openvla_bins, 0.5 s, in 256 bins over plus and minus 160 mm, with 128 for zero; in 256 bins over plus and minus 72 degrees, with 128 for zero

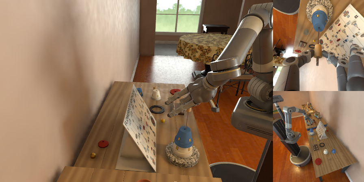R 238 60 920, -22 49 85, -93 15 -33, 19, tips 0 -24 175, 30 108 170, 0 19 177, -30 94 176. Base. Camera 759, 1 -90 -43

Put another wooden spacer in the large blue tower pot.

128 185 155 128 128 128 8 128 128 128 128 128 128 128 128 128 128 128 128 128 128 128
